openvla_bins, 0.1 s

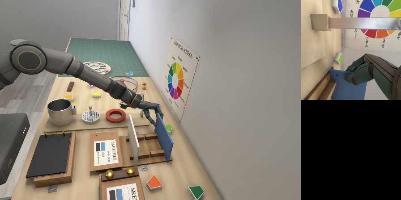R 28 99 756, 38 92 -9, 88 -33 33, 1, tips 13 31 104, 18 44 106, 3 45 105. Base. Camera 1350, 13 -83 -54

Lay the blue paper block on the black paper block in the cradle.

128 125 122 128 127 126 0 127 127 128 128 128 128 128 128 128 128 128 128
